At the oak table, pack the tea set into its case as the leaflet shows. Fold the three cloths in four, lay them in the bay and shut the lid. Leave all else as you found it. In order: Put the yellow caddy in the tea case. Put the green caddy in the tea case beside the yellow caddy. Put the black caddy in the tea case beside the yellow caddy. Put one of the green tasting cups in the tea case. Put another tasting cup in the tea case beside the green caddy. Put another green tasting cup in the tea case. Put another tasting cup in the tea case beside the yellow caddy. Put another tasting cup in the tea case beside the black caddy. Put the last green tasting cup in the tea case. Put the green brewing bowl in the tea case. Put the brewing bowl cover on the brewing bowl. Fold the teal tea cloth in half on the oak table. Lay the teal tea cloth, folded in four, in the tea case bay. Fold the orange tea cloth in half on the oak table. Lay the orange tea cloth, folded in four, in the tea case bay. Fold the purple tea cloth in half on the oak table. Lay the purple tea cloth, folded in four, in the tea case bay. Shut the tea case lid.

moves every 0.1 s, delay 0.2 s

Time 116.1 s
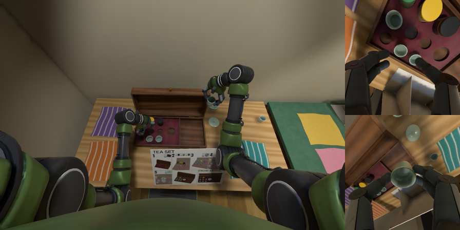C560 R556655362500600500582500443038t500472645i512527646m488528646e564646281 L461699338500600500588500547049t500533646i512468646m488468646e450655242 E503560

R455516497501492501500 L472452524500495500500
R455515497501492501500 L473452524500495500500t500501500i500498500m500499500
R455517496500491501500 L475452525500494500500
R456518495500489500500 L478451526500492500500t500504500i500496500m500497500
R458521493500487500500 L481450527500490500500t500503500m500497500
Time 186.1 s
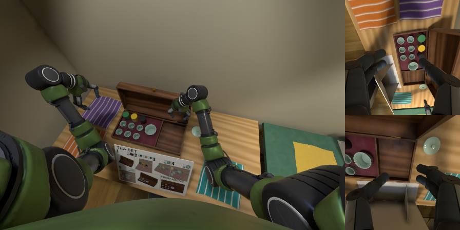C560 R516677348499600500600501493051t500465646i512534647m488533647e554651267 L400643351500600500547500588063t500541646i512461647m488461647e427645282 E503560

R554524495t500505499i500496499m500497499
R553526496t500502500i500497500m500497500
R550530496t500502500i500498500m500498500
R538539499500499499500t500505499i500496500m500496500
R523548502500498499500t500501500i500500501m500500501
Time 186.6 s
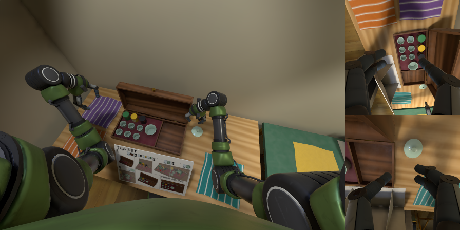C560 R540687346499600500600501492043t500470645i512530646m488530646e560653261 L400643351500600500547500588063t500541646i512461647m488461647e427645282 E503560

R510555505500497499500t500504500i500497500m500497500
R504556507500497499500t500500501
R501550506500497500500t500502500
R500541505t500499500m500499500
R500529503501499500500t500499500
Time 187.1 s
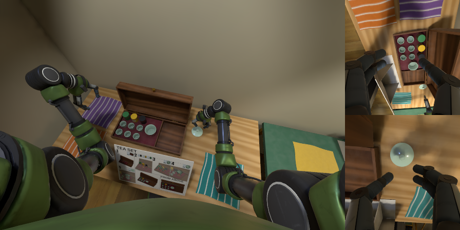C560 R550709348500600500600500495036t500474645i512528647m488527646e562653261 L400643351500600500547500588063t500541646i512461647m488461647e427645282 E503560

R501520502501499500500
R501510500
hold
hold
hold
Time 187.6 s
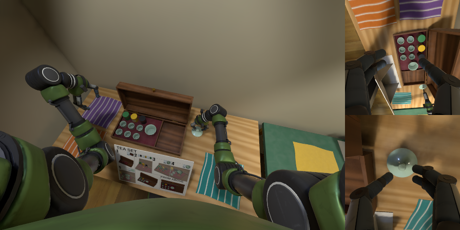C560 R550722350500600500600500498036t500473645i512527646m488526646e562652264 L400643351500600500547500588063t500541646i512461647m488461647e427645282 E503560

R500502499t500502500i500499500m500499500
R499506499t500505498i500496499m500496499
R499510499t500501500i500499500m500499500
R499513499t500504499i500497499m500497499
R499515500t500499501i500500501m500500501
R499516499t500504500i500497500m500497500
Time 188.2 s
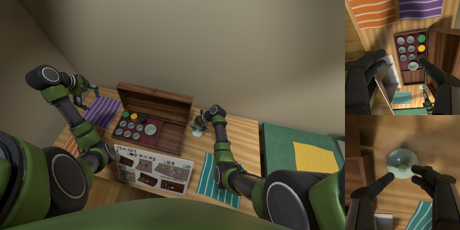C560 R550724350500600500600500498031t500476644i512525646m488524646e562652264 L400643351500600500547500588063t500541646i512461647m488461647e427645282 E503560

R500514499t500498501i500500501m500501501
R500512499
R501508499
R501505499
R501503499
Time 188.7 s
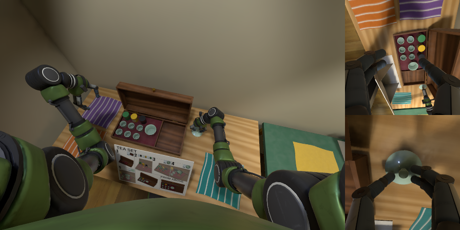C560 R550730350500600500600500498030t500476645i512524647m488524647e562652266 L400643351500600500547500588063t500541646i512461647m488461647e427645282 E503560

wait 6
Ri500501500
hold
hold
Rt500505500i500495500m500495500
hold
Rt500505500i500495500m500495500
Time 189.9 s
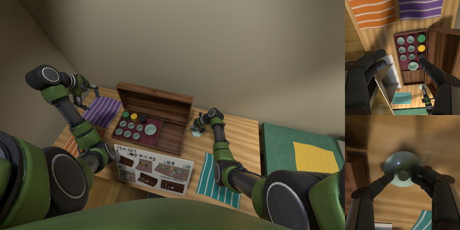C560 R550732350500600500600500498032t500475646i512524647m488524647e562651266 L400643351500600500547500588063t500541646i512461647m488461647e427645282 E503560

Rt500505500i500494500m500494500
Rt500505500i500494500m500494500
R500501499t500505500i500494500m500494500
Rt500501500i500494500m500494500
Ri500493499m500494499
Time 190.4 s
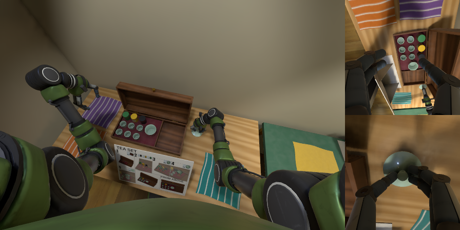C560 R550732350500600500600500498019t500482646i512518647m488518647e562651267 L400643351500600500547500588063t500541646i512461647m488461647e427645282 E503560

Ri500493499m500493499
Ri500493499m500493499
hold
Ri500494500m500494500
Ri500499500
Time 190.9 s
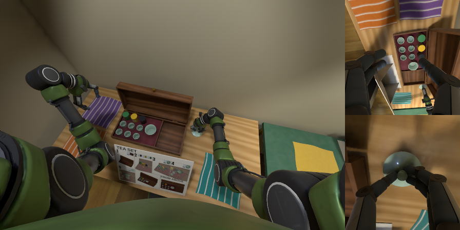C560 R550732350500600500600500498014t500482646i512512647m488512647e562651267 L400643351500600500547500588063t500541646i512461647m488461647e427645282 E503560

Rt500502499i500499499m500499499
Rt500506498i500497498m500497498
Rt500509496i500494497m500494497
Rt500510496i500492497m500492497
hold
Rt500509497m500493498
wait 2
R500491498
R500479498
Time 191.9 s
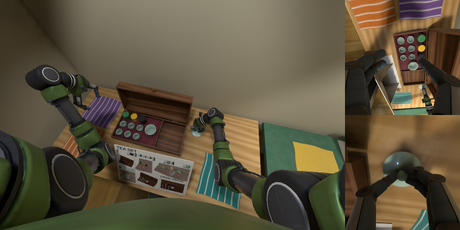C560 R550732350500600500600500498011t500483645i512511646m488511646e562651267 L400643351500600500547500588063t500541646i512461647m488461647e427645282 E503560

R500460498
R501448496500501500500
R502440494500502500500
R502439491500503500500
R500439490500503500500
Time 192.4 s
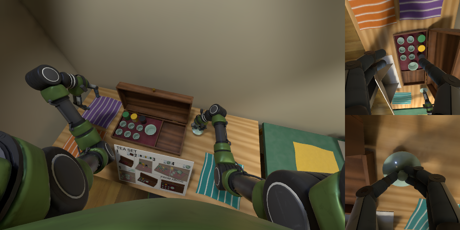C560 R550718349500600500600500497010t500483645i512511646m488511646e562652263 L400643351500600500547500588063t500541646i512461647m488461647e427645282 E503560

R496440491499503500500
R482447494499502500500
R467456498
R454465500500501500500
R448471502
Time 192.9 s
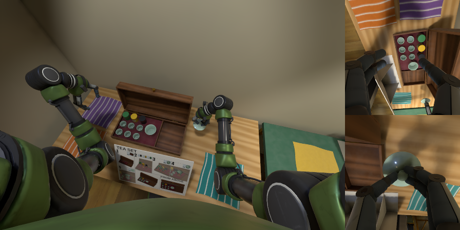C560 R547692346500600500600500493010t500483645i512511646m488511646e561653260 L400643351500600500547500588063t500541646i512461647m488461647e427645282 E503560

R445474503
R445475504
R444477503500499501500
R443480503500497501500
R442490502500494501500
